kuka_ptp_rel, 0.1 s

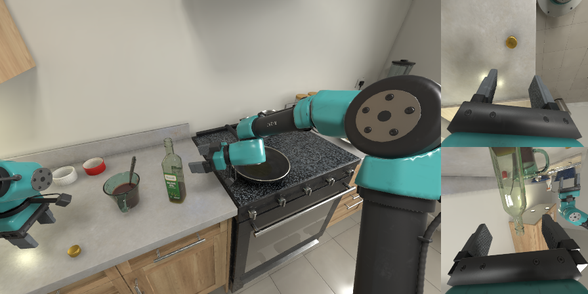R joints -9 25 103 77 45 -120, 588 -33 211, 34 90 -26, -93 36 1, 94. L joints 7 6 121 -26 53 94, 438 418 135, 0 0 -100, -100 9 0, 60. Camera 58 -16 601, 82 -15 -55, -18 -98 0

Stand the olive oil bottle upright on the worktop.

END
